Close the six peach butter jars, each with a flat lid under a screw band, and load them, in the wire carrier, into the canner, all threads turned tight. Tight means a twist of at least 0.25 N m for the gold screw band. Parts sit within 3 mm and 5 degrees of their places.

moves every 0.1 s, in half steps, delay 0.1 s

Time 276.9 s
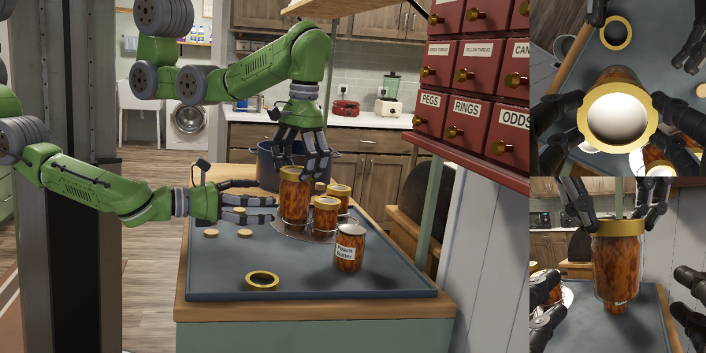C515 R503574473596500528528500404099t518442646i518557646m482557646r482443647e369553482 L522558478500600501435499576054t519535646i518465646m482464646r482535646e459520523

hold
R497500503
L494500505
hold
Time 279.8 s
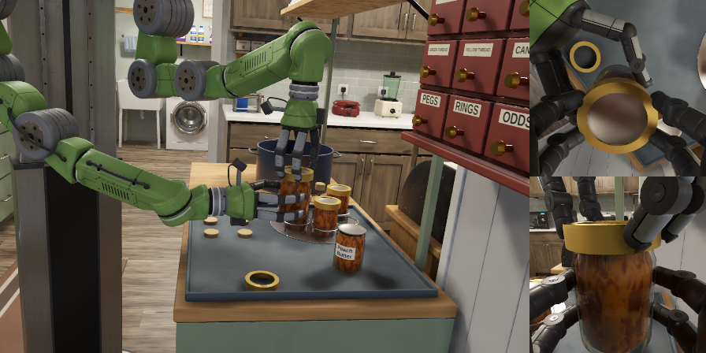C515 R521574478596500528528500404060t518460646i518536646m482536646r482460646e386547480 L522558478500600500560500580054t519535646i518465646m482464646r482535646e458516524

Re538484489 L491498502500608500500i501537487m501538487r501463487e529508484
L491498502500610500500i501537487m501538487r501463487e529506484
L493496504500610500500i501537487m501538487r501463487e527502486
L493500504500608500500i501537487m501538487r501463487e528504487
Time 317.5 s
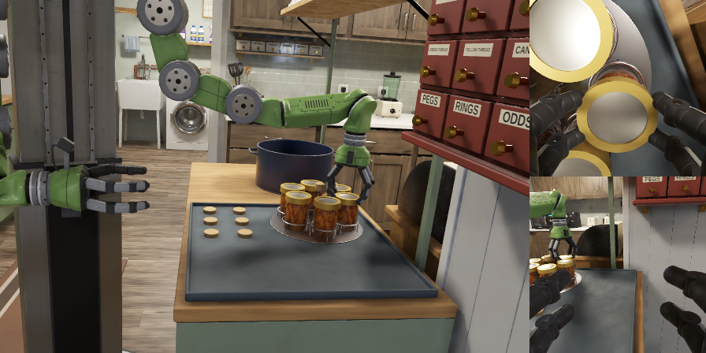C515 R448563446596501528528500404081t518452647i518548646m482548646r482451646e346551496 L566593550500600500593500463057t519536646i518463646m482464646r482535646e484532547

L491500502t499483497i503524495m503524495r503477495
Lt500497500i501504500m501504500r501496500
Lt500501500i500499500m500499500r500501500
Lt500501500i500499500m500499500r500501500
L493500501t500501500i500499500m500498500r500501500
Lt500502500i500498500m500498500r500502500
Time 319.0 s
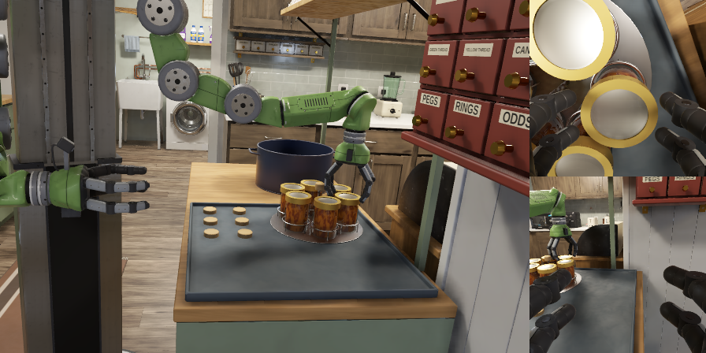C515 R448563446596500528528500404081t518452647i518548646m482548646r482451646e346551496 L565590550500600500593500463073t518544646i518456647m482456647r482544647e483531547

L493460501
L493478501
hold
hold
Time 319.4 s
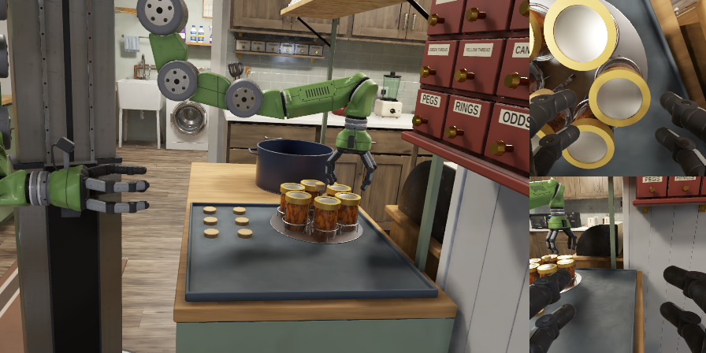C515 R448563446596500528528500404081t518452647i518548646m482548646r482451646e346551496 L565582550500600500593500463073t518544646i518456647m482456647r482544647e484528548

hold
hold
Lm500499500
L491498502t500507502i500494501m500493501r500506501
Lt500516503i500483502m500483502r500517502
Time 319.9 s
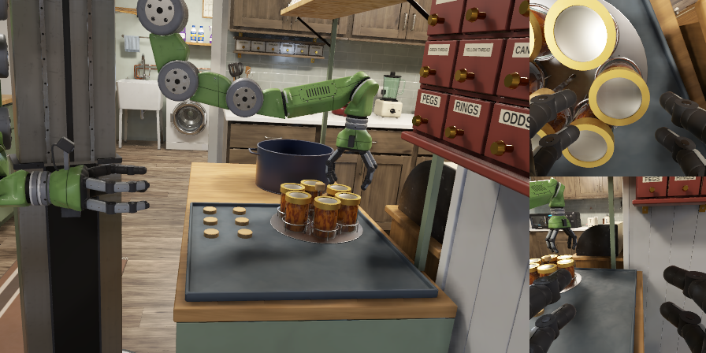C515 R448563446596500528528500404081t518452647i518548646m482548646r482451646e346551496 L565582550499600500593500463075t518546647i518455647m482455647r482545647e484527548

Lt500526501i500475501m500475501r500525501
Lt500520499i500477499m500477499r500523499
Lt500512498i500485498r500515498
Lt500507498
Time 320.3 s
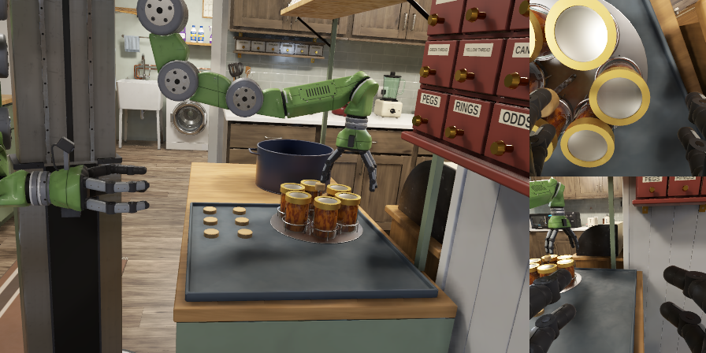C515 R448563446596500528528500404081t518452647i518548646m482548646r482451646e346551496 L565582550499600500593500463126t518571648i518428647m482428647r482572647e484527548

hold
Lt500502500
L491498502500496500500t500490500i500505500m500504500r500495500
L488494502496482501500t500487500i500510500m500509500r500490500
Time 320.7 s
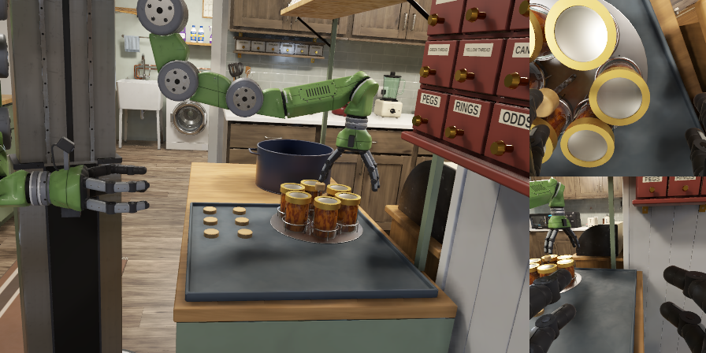C515 R448563446596500528528500404081t518452647i518548646m482548646r482451646e346551496 L565582550499600500593500463126t518575647i518426647m482427647r482574647e484527548

L484494503491462502500t500489500i500511500m500511500r500489500
L479496507486434501500t500492499i500510499m500510499r500489499
L477500506480412501500t500494499i500510499m500510499r500489499
L474502506477402498500t500495500i500511500m500510500r500489500
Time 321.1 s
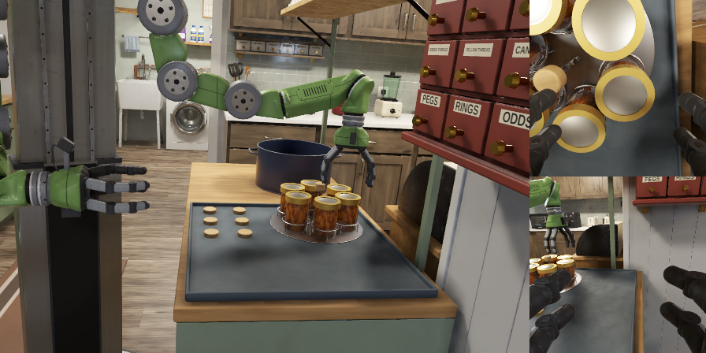C515 R448563446596500528528500404081t518452647i518548646m482548646r482451646e346551496 L563581550501599489600500510102t518559646i518441647m482441647r482558647e482531550

L477504506478400492500t500495500i500512500m500511500r500488500
L478506508480398488500t500494500i500513499m500512500r500487498
L479504509481398487500t500493500i500512496m500511497r500488495
L480504511484398484500t500492500i500512489m500512491r500487488
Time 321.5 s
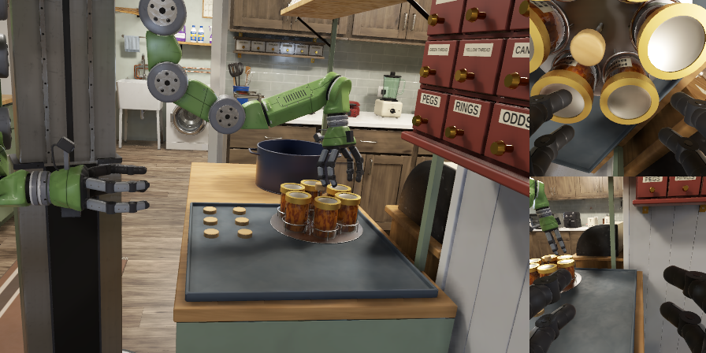C515 R448563447596500528528500404081t518452647i518548646m482548646r482451646e346551496 L560582551518597482572499569083t518553646i518454646m482453647r482545646e473540552

L482504512488398479500t500492500i500513485m500513486r500487486
L480502514494396477500t500491496i500511488m500511487r500489489
L479502515498396476500t500491492i500511493m500510491r500490494
L478502518502398477500t500491488i500510498m500510496r500491498
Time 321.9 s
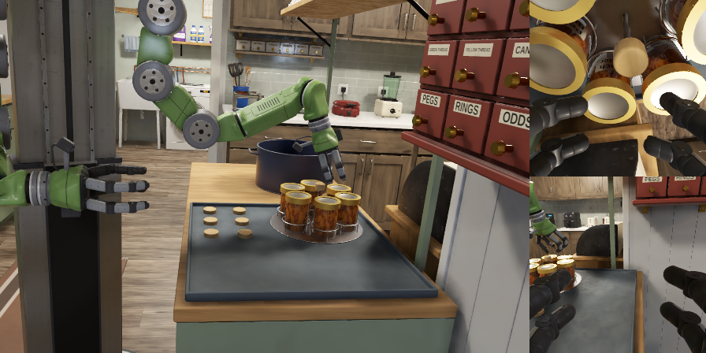C515 R448563446596500528528500404081t518452647i518548646m482548646r482451646e346551495 L557582555544590504493499600054t518541643i518471631m482470632r482529631e453553547

L477502519506398479500t500488488m500510499r500495500
L474502519509396482500t500490491i500505500m500505500r500495500
L473502517510402487500t500492496i500504500m500505500r500495500
L474500516509414492500t500494499i500503500r500496500
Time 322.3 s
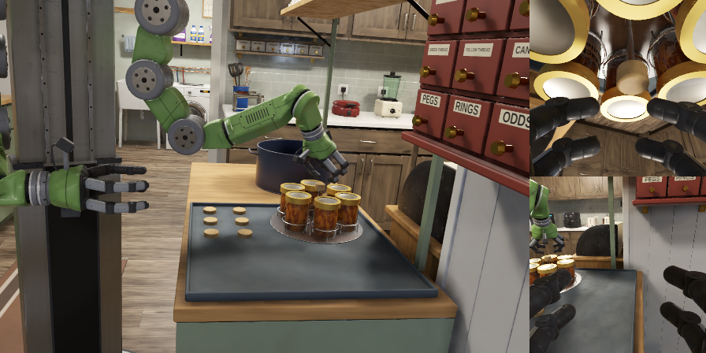C515 R448563446596500528528500404081t518452647i518548646m482548646r482451646e346551495 L552582560538583541427500568033t518528631i518479630m482478631r482522631e451555543

L476500512506432498500t500495500m500503500
L482500507502454499500t500493500
L487498503500474500500t500496499i500504499m500504499r500496499
L490498503501488502500t500499500i500501500m500501500r500499500
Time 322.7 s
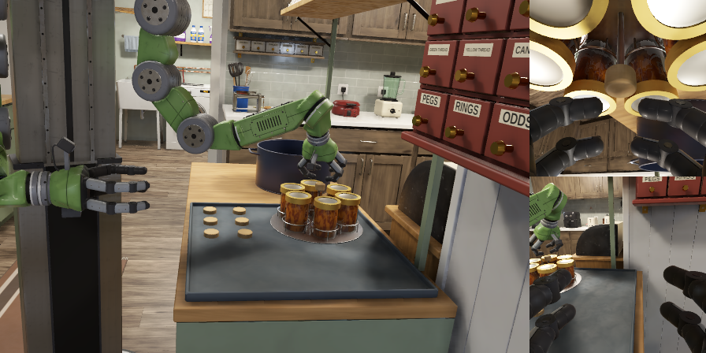C515 R448563446596501528528500404081t518452647i518548646m482548646r482451646e346551496 L548582562522581554407500537024t518521631i518481630m482481630r482519630e457552541

L494500502t500499499i500502499m500502499r500498499
Lt500498500i500499500m500499500r500502500
hold
L495504497m500498501
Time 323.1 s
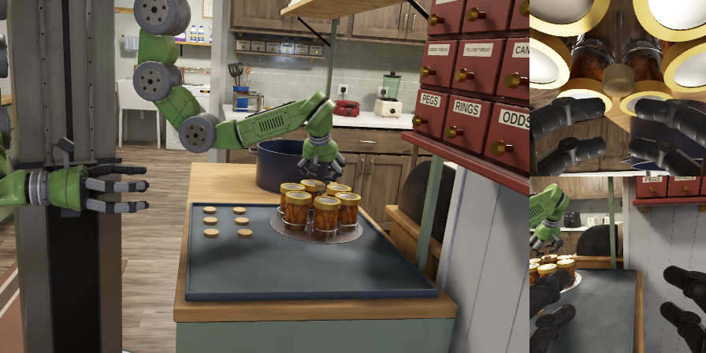C515 R448563446596500528528500404081t518452647i518548646m482548646r482451646e346551496 L548582562520581555406499535021t518519630i518482630m482482630r482519630e458552541

L490510488499500498500i500499501
L487518485
L490524490
L495526497
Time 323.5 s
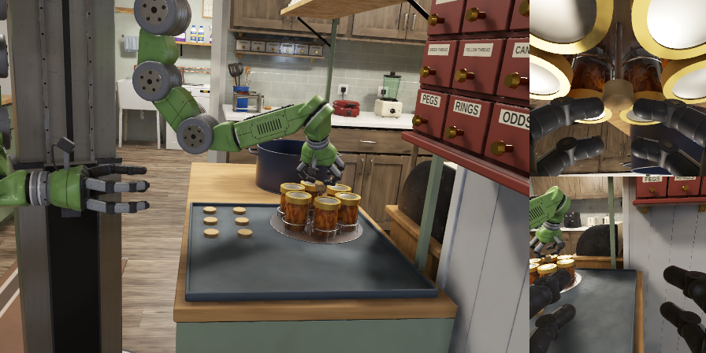C515 R448563446596500528528500404081t518452647i518548646m482548646r482451646e346551495 L547586560521581555406500535022t518519630i518481631m482481631r482519630e456553540

L497526500
L496524501
L496522501
L496516501
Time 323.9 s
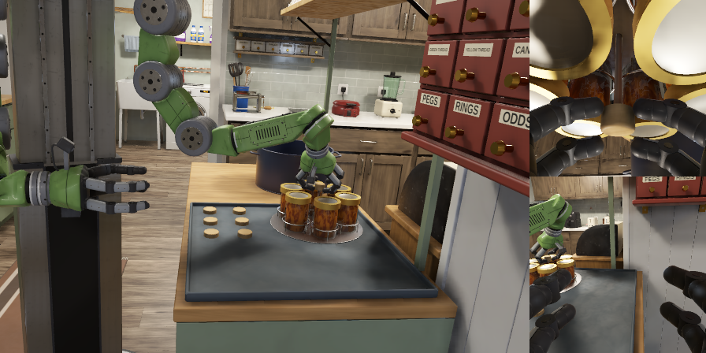C515 R448563446596501528528500404081t518452647i518548646m482548646r482451646e346551496 L547591560520581555406500535022t518519630i518481631m482481631r482519630e456554540

L494510499
hold
L496500501
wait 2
L496500501t500498500i500502500m500502500r500499500
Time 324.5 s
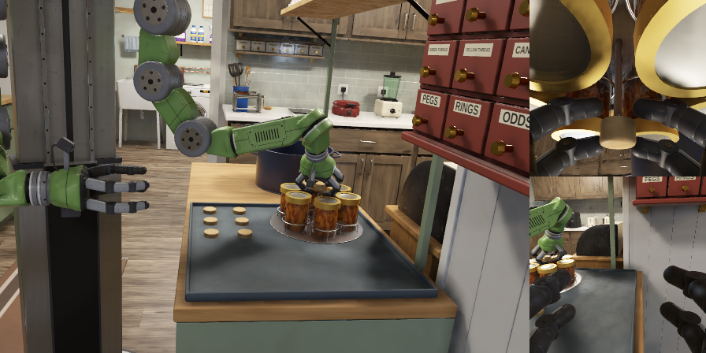C515 R448563446596500528528500404081t518452647i518548646m482548646r482451646e346551495 L547593560521581555406500535022t518519630i518481631m482481631r482519630e456555540

Lt500495500i500505500m500505500r500496500
Li500505500
Lt500496500i500505500m500505500r500496500
Lt500497500i500505500m500505500r500495500
Li500505500m500505500
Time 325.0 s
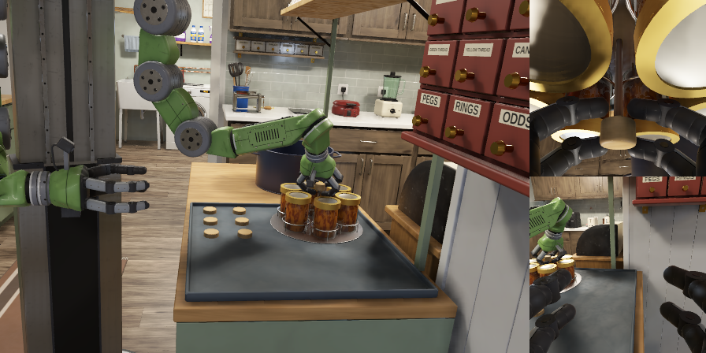C515 R448563446596500528528500404081t518452647i518548646m482548646r482451646e346551495 L547593560521581555406500535011t518514630i518486631m482486631r482515630e456555540

Lt500497500i500505500m500505500r500496500
Lt500497500i500505500m500505500r500495500
Lt500496500i500505499m500500499r500500501
Lt500496500i500505499m500499499r500501500
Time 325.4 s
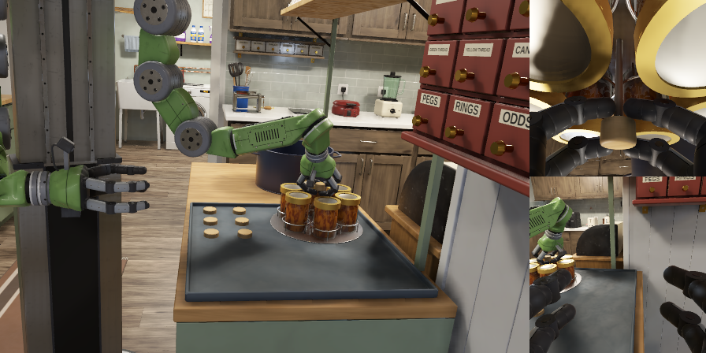C515 R448563446596500528528500404081t518452647i518548646m482548646r482451646e346551495 L547593560521581555406500535003t518511631i518492631m482490631r482511631e456555540

Lt500496500i500504500
Lt500496500
Lt500499499i500503499m500503499r500497499
Lt500495496i500509494m500510495r500490495
Lt500492493i500515489m500515491r500484491
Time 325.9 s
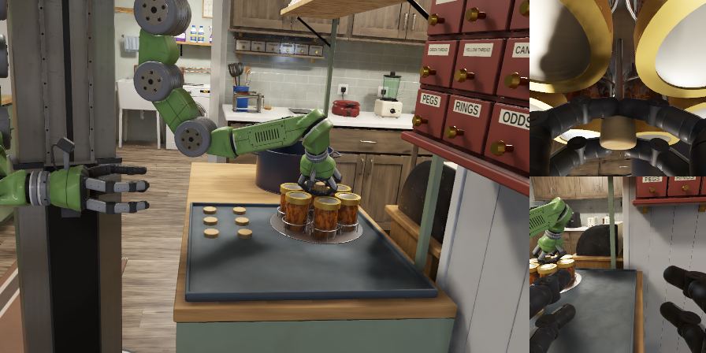C515 R448563446596500528528500404081t518452647i518548646m482548646r482451646e346551496 L547593560521581555406500535000t518507631i518495631m482490630r482511630e456555540

Lt500491493i500516488m500516490r500484490
Lt500489492i500518487m500516489r500484489
L494492499t500490494i500516490m500513492r500487492
L494488499t500490494i500516489m500513491r500486491
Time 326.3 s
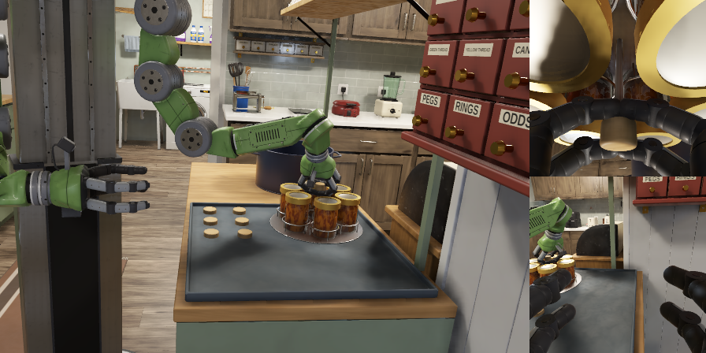C515 R448563447596501528528500404081t518452647i518548646m482548646r482451646e346551496 L547593560520581554406500535000t519506629i518496629m482495629r482507629e456555540

L494480499t500488492i500518487m500516489r500484489
L494472499t500486491i500521485m500518487r500482487
L495464504t500485490i500522484m500519486r500481486
L496456508i500522483m500520485r500480485
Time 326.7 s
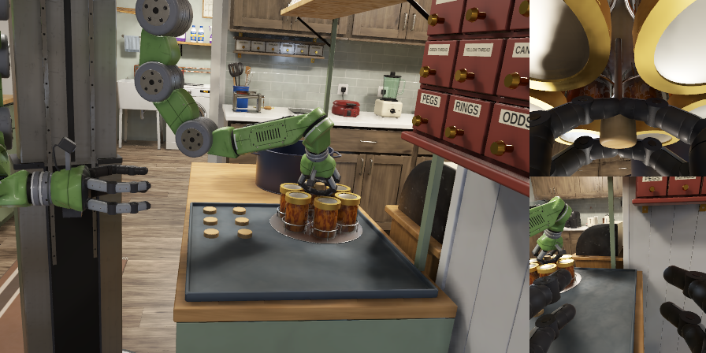C515 R449563446596501528528500404081t518452647i518548646m482548646r482451646e346551496 L547592560520581555406499535000t519506631i518496631m482495630r482506630e455555541

L497442518t500484488m500520484
L493416524500502497500m500521484r500479484
L495406535t499485489i500520484m500519486r500481486
L498408548t499487490i500518486m500516488r500483488
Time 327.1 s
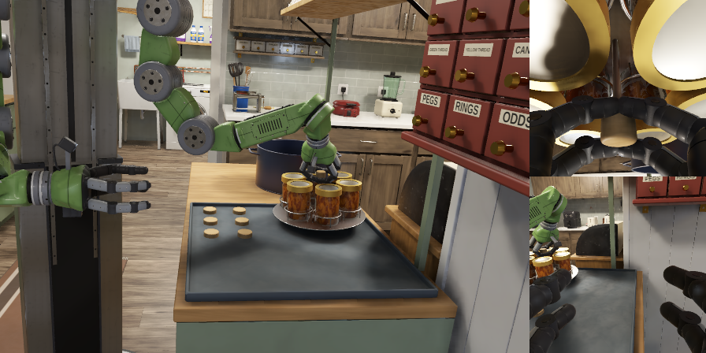C515 R448563447596501528528500404081t518452647i518548646m482548646r482451646e346551496 L548580566522581555407500536000t519505631i518496631m482495631r482506631e457552542

L497418557500500500500t499488491i500517487m500515489r500484489
L499418558t500489492i500516488r500485490
L499418558m500514490
L497416557499502498500t500489492i500515489m500513491r500486491
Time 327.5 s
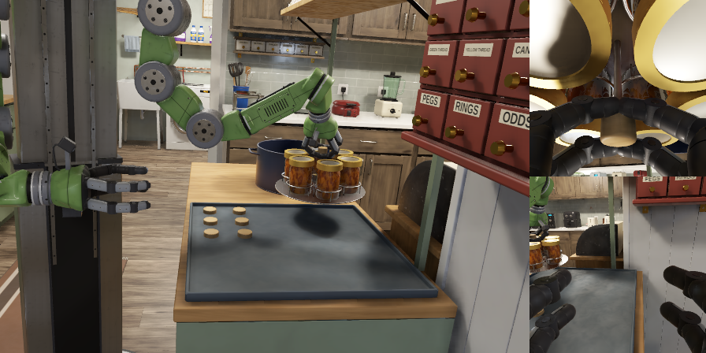C515 R449563447596501528528500404081t518452647i518548646m482548646r482451646e346551496 L549566579521581555407499537000t519505632i518495632m482495631r482506631e461548545

L496414555t500490493i500513490m500512492r500488492
R489502496502500499500 L495416553502502499500t500492494i500511492m500510493r500490493
L495424548t500493495i500509493m500508494r500492494
L496432539t500494495m500508495r500492495e548466520
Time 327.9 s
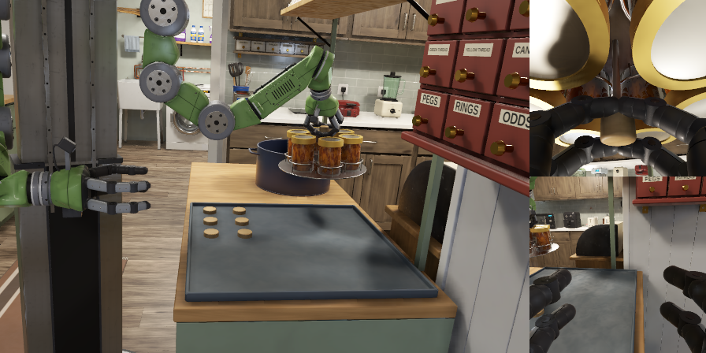C515 R448563446596500528528500404081t518452647i518548646m482548646r482451646e346551495 L551552592522580555408499538000t519506633i518495633m482494632r482506632e467542550

R492500499 L494448528499500498500m500508494e540472517
Re509502480 L493460516i500509493e532478510
L491472505t499494495i500508494m500508495r500493495e528486506
Lm500507495e524490501
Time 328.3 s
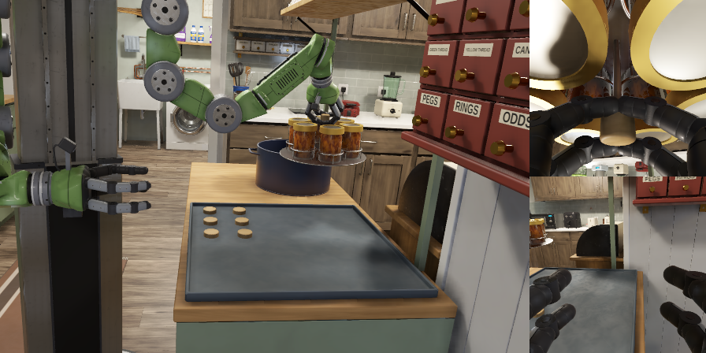C515 R449563447596500528528500404081t518452647i518548646m482548646r482451646e346551495 L551547597522581555408499538000t519506633i518494633m482494632r482507632e469540552

hold
hold
hold
hold
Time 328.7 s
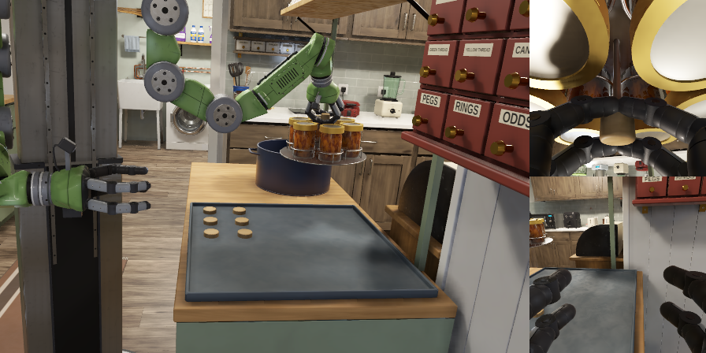C515 R449563447596500528528500404081t518452647i518548646m482548646r482451646e346551495 L551547597523580555408500538000t519506633i518494633m482494632r482507632e470539552

L489482496497500500500
B499500500
hold
B498501500
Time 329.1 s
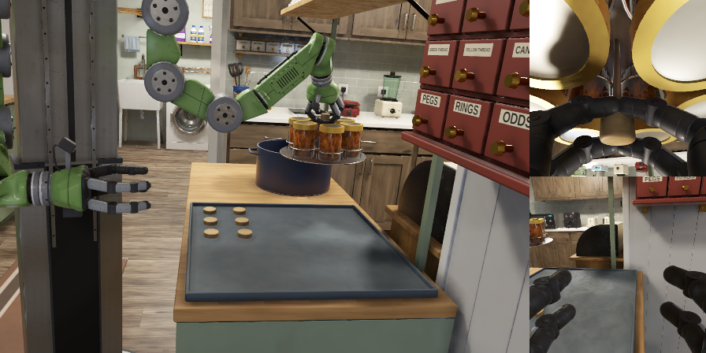C515 R449563447596500528528500404081t518452647i518548646m482548646r482451646e346551496 L551547597522581554408500539000t519506633i518494633m482494632r482507632e470539552

hold
B498501500
B497501500
B497501500
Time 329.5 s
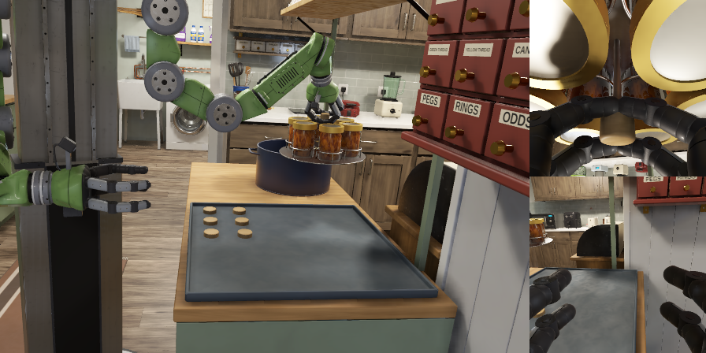C515 R448563448596500528528500404081t518452647i518548646m482548646r482451646e345551497 L551547598522581554408500538000t519506633i518494633m482494632r482507632e469539553

B497501500
B497502500
B496502500
B496502500
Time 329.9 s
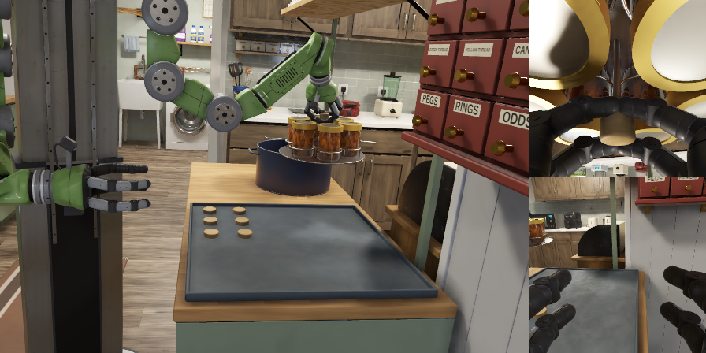C515 R448563449596500528528500404081t518452647i518548646m482548646r482451646e345551498 L551547599522581554408500539000t519506633i518494633m482494632r482507632e469539555

B496502500
B496502500
B496501500
B495501500
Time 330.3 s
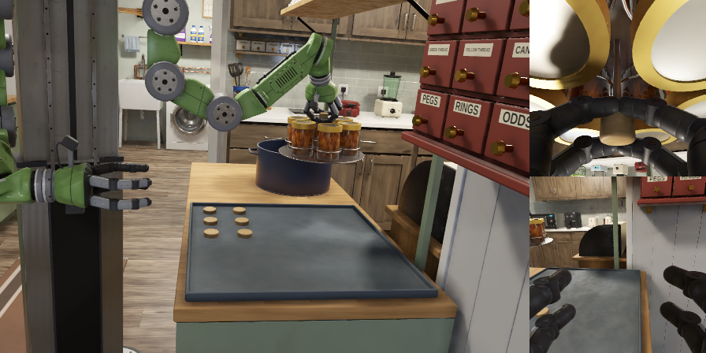C515 R448563451596500528528500404081t518452647i518548646m482548646r482451646e345551500 L550547602522581554408500538000t519506633i518494633m482494632r482507632e469539557

B495502500
B495502500
B495502500
B495502500
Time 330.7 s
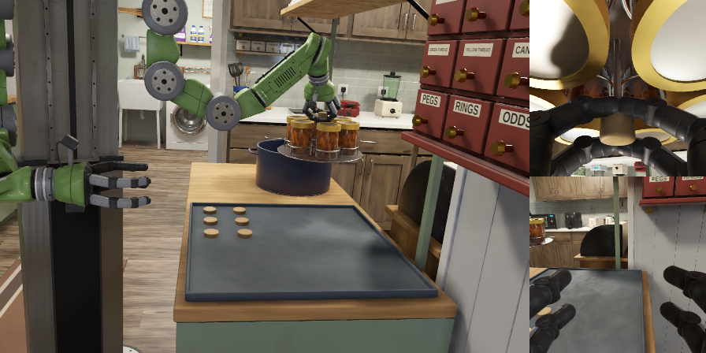C515 R447563454596500528528500404081t518452647i518548646m482548646r482451646e344551502 L550547604522581554408500538000t519506633i518494633m482494632r482507632e468539559

B495503500
B495502500
B495502499
B495502499
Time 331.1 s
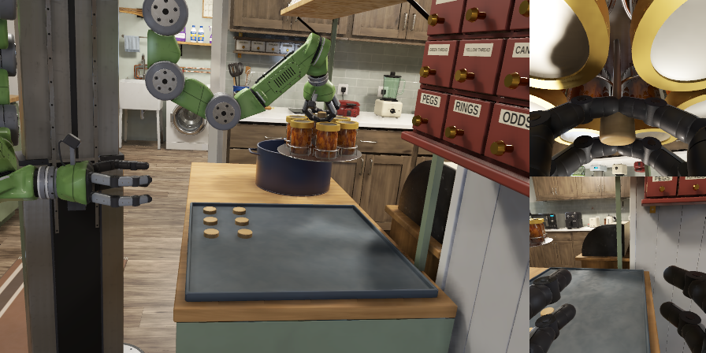C515 R447563456596500528528500404081t518452647i518548646m482548646r482451646e344551504 L549547606522581554408500539000t519506633i518494633m482494632r482507632e468539561

B495502500
B495502500
B496502500
B496502500
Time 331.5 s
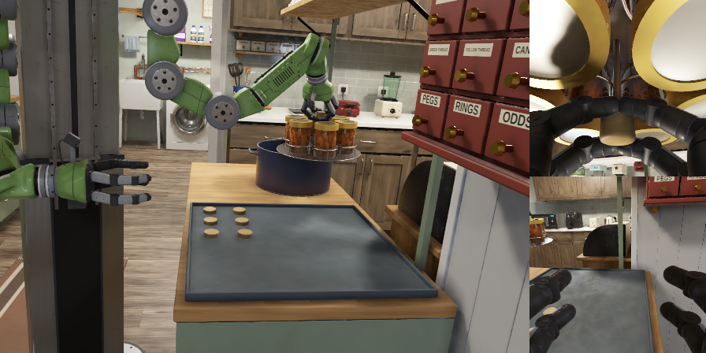C515 R446563458596500528528500404081t518452647i518548646m482548646r482451646e343551507 L549547608523581554408500539000t519506633i518494633m482494632r482506632e467539563

B495502500
B495502500
R489500499 B496502500
B496502500
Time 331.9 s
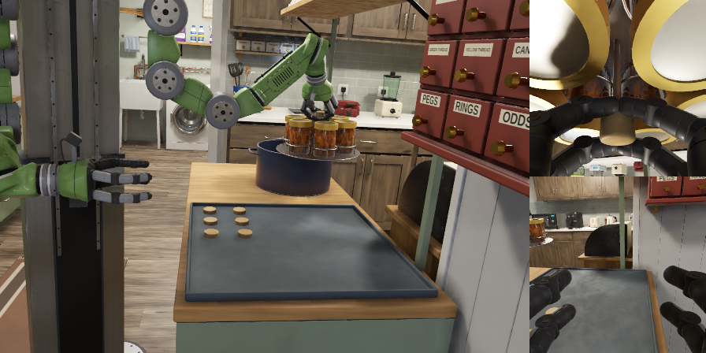C515 R446563460596500528528500404081t518452647i518548646m482548646r482451646e343551509 L549547610522581554408500539000t519506633i518494633m482494632r482507632e467539566

B496501500
B497501500
B497501500
B497501500
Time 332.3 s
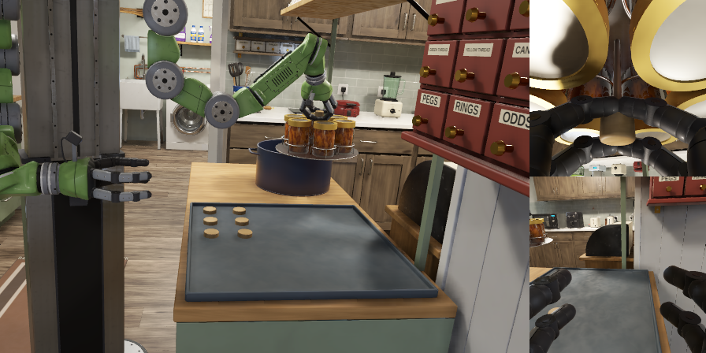C515 R445563462596500528528500404081t518452647i518548646m482548646r482451646e343551511 L548547612522581554408500539000t519506633i518494633m482494632r482507632e467539567

B498501500
B498501500
B498501500
hold
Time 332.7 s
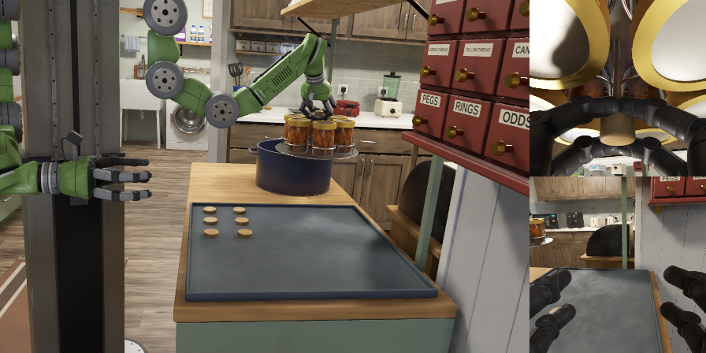C515 R445563463596500528528500404081t518452647i518548646m482548646r482451646e342551512 L548547613522581554408500539000t519506633i518494633m482494632r482507632e466539568

B499501500
hold
hold
hold
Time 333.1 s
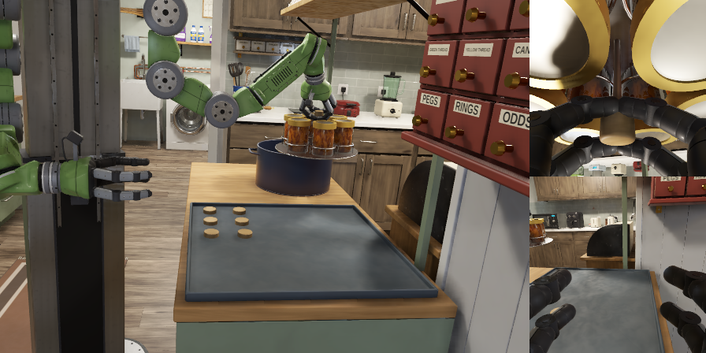C515 R445563463596500528528500404081t518452647i518548646m482548646r482451646e342551512 L548547613522581554408500539000t519506633i518494633m482494632r482507632e466539569

B499500500
B498501500
B496502500
B495502500
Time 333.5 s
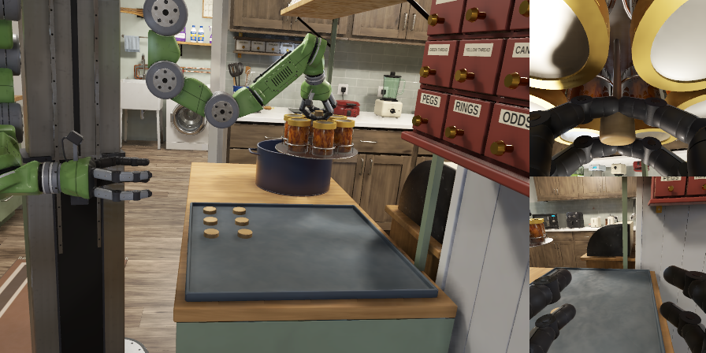C515 R445563463596500528528500404081t518452647i518548646m482548646r482451646e342551513 L548547613522581554408500539000t519506633i518494633m482494632r482507632e466539569

B494502500
B493503500
B492503500
B491504500
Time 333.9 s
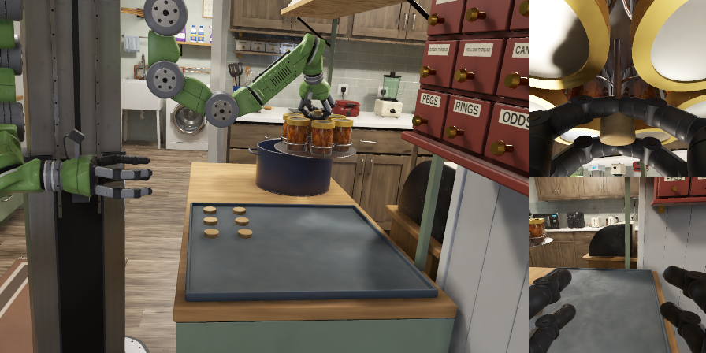C515 R444563467596500528528500404081t518452647i518548646m482548646r482451646e341551516 L547547617522581554408500539000t519506633i518494633m482494632r482507632e466539573

B491504500
B491504499
B491504499
B490504500
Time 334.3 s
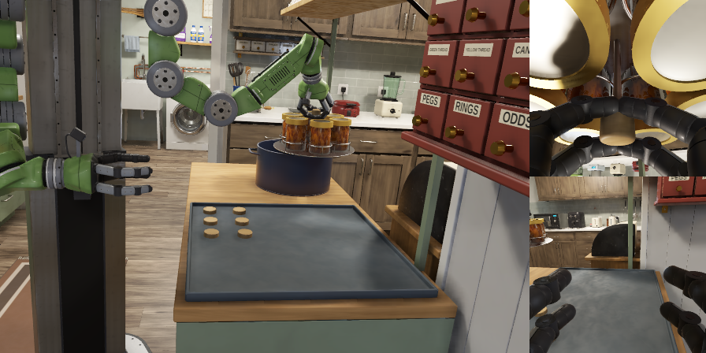C515 R443563471596500528528500404081t518452647i518548646m482548646r482451646e341551521 L546547621523581554408500539000t519506633i518494633m482494632r482507632e465539577

B490504500
B491503500
B492503500
B493503500
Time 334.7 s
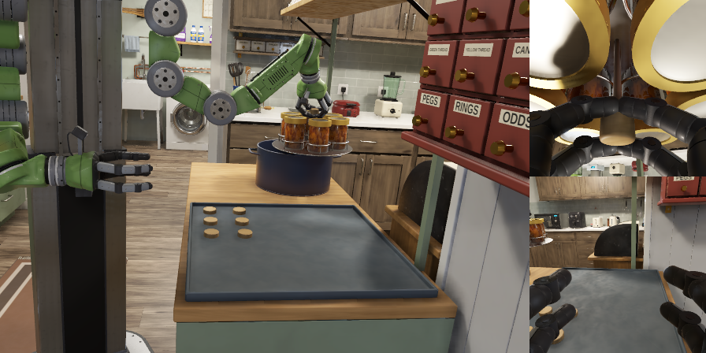C515 R442563476596500528528500404081t518452647i518548646m482548646r482451646e340551525 L545547625523581554408500539000t519506633i518494633m482494632r482507632e464539581

B494503500
B496502500
B497501500
B498501500
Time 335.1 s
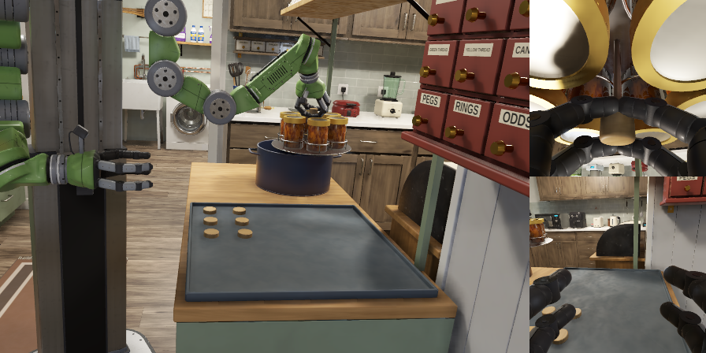C515 R442563478596500528528500404081t518452647i518548646m482548646r482451646e339551526 L545547627523581554408500539000t519506633i518494633m482494632r482507632e464539583

B498501500
B492503500
B480508500
B466514499
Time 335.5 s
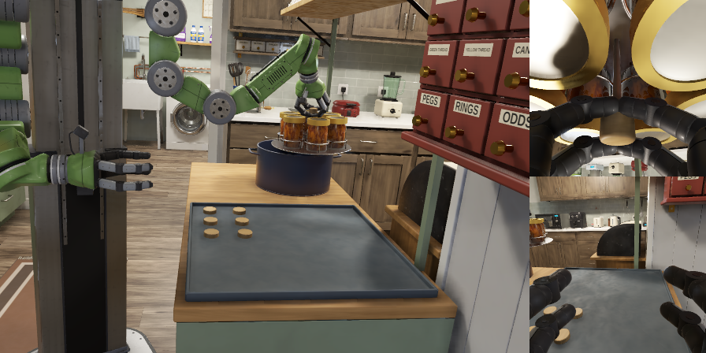C515 R442564479596500528528501404081t518452647i518548646m482548646r482451646e339551528 L545547629523581555408499539000t519506633i518494633m482494632r482507632e463539585

B456519499
B449522500
B445522501
B448521499
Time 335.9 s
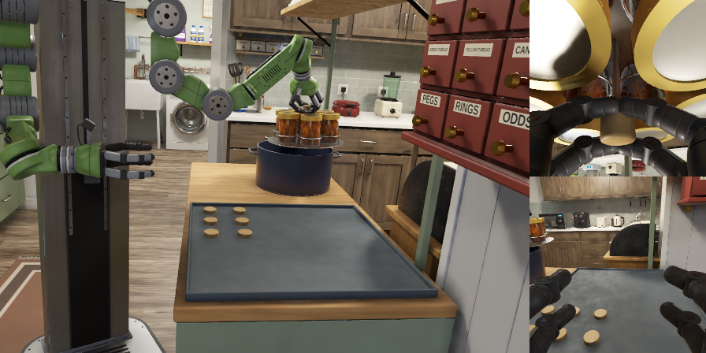C515 R437563502596500528528500404081t518452647i518548646m482548646r482451646e335551548 L541547651523581554408500539000t519506633i518494633m482494632r482507632e460539604

B455518498
Lt500495495i500506494m500506495r500495496 B466514499
B480509499
hold
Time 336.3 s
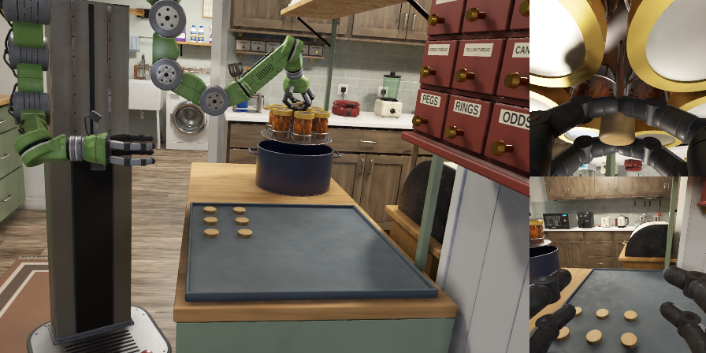C515 R432562522596500527527499404081t518452647i518548646m482548646r482451646e331552569 L536547672523581554408500539000t519506633i518494634m482494632r482507632e455539625

Lt499494495i500508493m500507495r500493495
Li500509493m500508495
Lt500493494i500510492m500509494r500492494
hold
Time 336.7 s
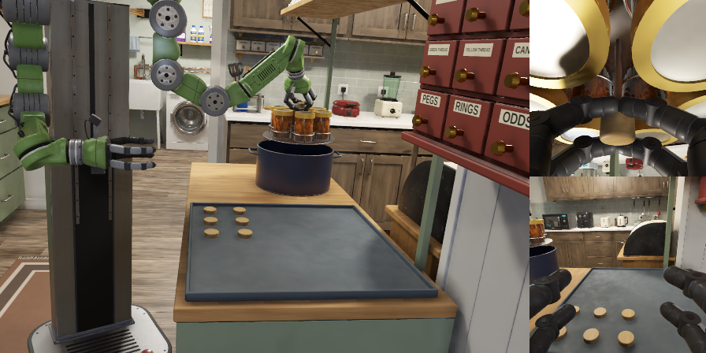C515 R434564518596500527527501404081t518452647i518548646m482548646r482451646e332551569 L538547667523581555408499539000t519506633i518494634m482494633r482507632e455539625

Lt500494495i500508493m500507494r500493495
hold
hold
hold
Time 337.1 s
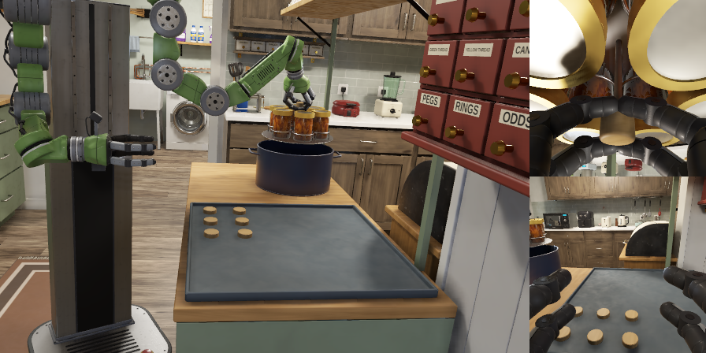C515 R433563522596500527527500404081t518452647i518548646m482548646r482451646e331551570 L537547671523581554408500539000t519506633i518494634m482494632r482507632e455539625

hold
R492502494 L489480486
L488482492
R490500503 L485484494
